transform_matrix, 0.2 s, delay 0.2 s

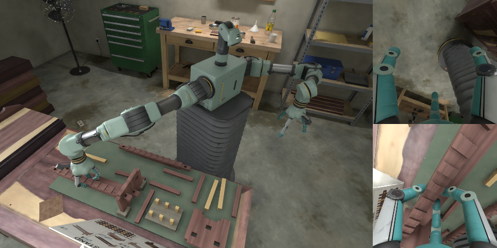R -63 -788 129, 3 -1 -100, -42 91 -2, 29, tips 0 -29 147, 15 13 145, -14 13 144. L 436 121 229, 0 0 -100, 0 -100 0, 142, tips 0 82 147, 71 -41 147, -71 -41 147. Base. Camera 615 -856 969, -52 53 -67, 70 71 3
right matrix: -0.906 -0.422 0.026 -0.063 -0.422 0.907 -0.009 -0.788 -0.020 -0.019 -1.000 0.129; gripper: 0.029; thumb: 0.000 -0.029 0.147; index: 0.015 0.013 0.145; middle: -0.014 0.013 0.144
left matrix: 1.000 0.001 -0.002 0.436 0.001 -1.000 0.002 0.121 -0.002 -0.002 -1.000 0.229; gripper: 0.142; thumb: 0.000 0.082 0.147; index: 0.071 -0.041 0.147; middle: -0.071 -0.041 0.147
base: 0.000 0.000 0.000

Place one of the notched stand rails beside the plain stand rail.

right matrix: -0.906 -0.422 0.037 -0.064 -0.422 0.906 -0.005 -0.787 -0.031 -0.021 -0.999 0.127; gripper: 0.037; thumb: 0.000 -0.034 0.148; index: 0.019 0.015 0.145; middle: -0.018 0.015 0.144
left matrix: 1.000 0.001 -0.001 0.436 0.001 -1.000 0.001 0.121 -0.001 -0.001 -1.000 0.229
